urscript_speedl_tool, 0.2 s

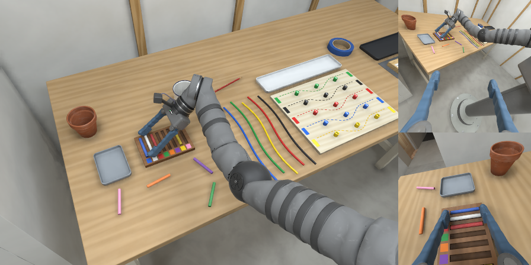R -148 760 536, -67 67 -32, -43 0 90, 79. L -171 537 -53, 46 54 70, 89 -22 -41, 124. Camera 795, 2 80 61, 100 -3 0

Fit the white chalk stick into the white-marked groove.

speedl(in_tool([0.000, 0.000, 0.000, 0.00, 0.00, 0.00]), a=5) # right
rq_move(66) # right
speedl(in_tool([0.000, 0.000, 0.000, 0.00, 0.00, 0.00]), a=5) # left
rq_move(0) # left
